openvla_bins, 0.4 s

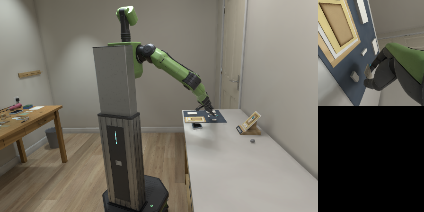R 425 63 1575, 67 70 26, -7 -29 95, 12, tips 15 27 124, 15 65 125, 6 43 71, -10 41 63. Base. Camera 561, -4 -96 -27

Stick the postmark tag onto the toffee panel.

76 127 144 129 163 157 0 128 128 128 128 128 128 128 128 128 128 128 128 128 128 128
